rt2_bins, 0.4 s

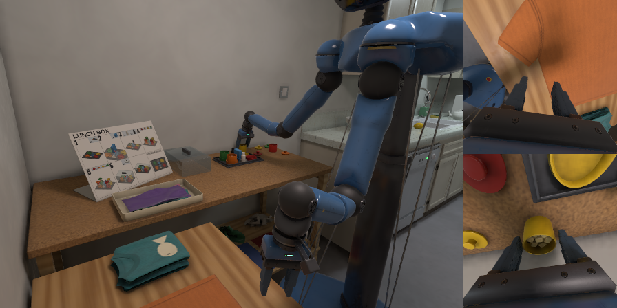R 433 -739 44, 19 -28 -94, 83 56 0, 69. L 404 529 49, 12 1 -99, 99 10 12, 47. Base. Camera 516 1020 516, -1 -96 -29, -100 0 2

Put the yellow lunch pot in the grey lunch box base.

0 128 128 127 128 128 128 75 128 128 128 128 128 128 127 128 128 128
